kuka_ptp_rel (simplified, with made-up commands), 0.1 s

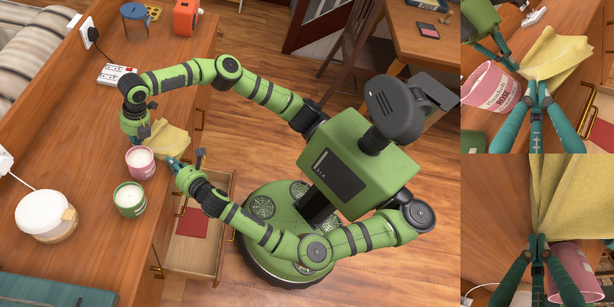R joints 121 50 -122 53 114 -87 -63, 570 -446 607, 14 6 -99, -88 47 -10, 3. L joints 80 -14 -78 54 114 -31 132, 507 -346 606, 7 -95 -31, -99 -4 -10, 4. Torso joints 454. Camera 713 75 1383, -41 -37 -83, -79 59 13

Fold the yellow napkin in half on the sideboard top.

R: PTP_REL {A1 -0.09, A2 0.09, A3 -0.02, A4 0.19, A5 -0.03, A6 0.17, A7 0.09}
R: GRIP(0.0)
L: GRIP(0.0)
